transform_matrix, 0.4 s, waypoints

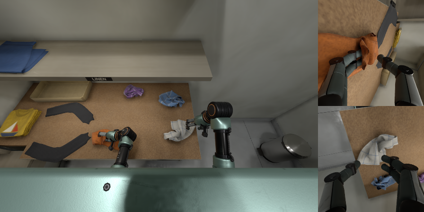R 381 -201 972, 9 17 -98, 9 98 18, 49, tips 0 -34 146, 12 32 146, -12 32 146. L 364 366 846, 12 84 -53, 7 52 85, 28, tips 0 23 145, 12 -22 146, -12 -22 146. Base. Head 0 58. Camera 121 0 1618, 53 0 -85, 0 -100 0
right matrix: -0.992 0.094 0.085 0.381 0.107 0.979 0.173 -0.201 -0.067 0.181 -0.981 0.972; gripper: 0.049; thumb: 0.000 -0.034 0.146; index: 0.012 0.032 0.146; middle: -0.012 0.032 0.146
left matrix: -0.990 0.074 0.121 0.364 0.142 0.523 0.840 0.366 -0.001 0.849 -0.528 0.846; gripper: 0.028; thumb: 0.000 0.023 0.145; index: 0.012 -0.022 0.146; middle: -0.012 -0.022 0.146
base: 0.000 0.000 0.000
head: 0.001 1.012

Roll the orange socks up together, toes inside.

right middle: -0.012 0.033 0.146
left matrix: -0.990 0.117 0.079 0.360 0.141 0.817 0.560 0.340 0.001 0.565 -0.825 0.854; gripper: 0.026; middle: -0.012 -0.021 0.146
head: 0.000 1.011
